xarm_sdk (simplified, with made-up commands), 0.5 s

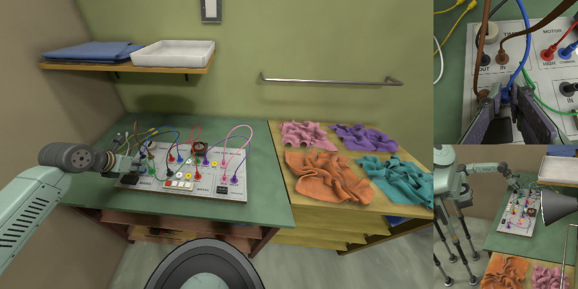R 643 219 67, 53 -23 -81, -39 -92 1, 12. Base. Camera 237 -15 513, 72 -13 -69, -18 -98 0
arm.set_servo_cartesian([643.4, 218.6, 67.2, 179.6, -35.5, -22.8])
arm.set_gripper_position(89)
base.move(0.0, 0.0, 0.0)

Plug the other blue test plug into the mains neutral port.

arm.set_servo_cartesian([643.5, 218.6, 56.5, 179.4, -35.5, -22.7])
arm.set_gripper_position(50)
base.move(0.2, 0.1, 0.0)
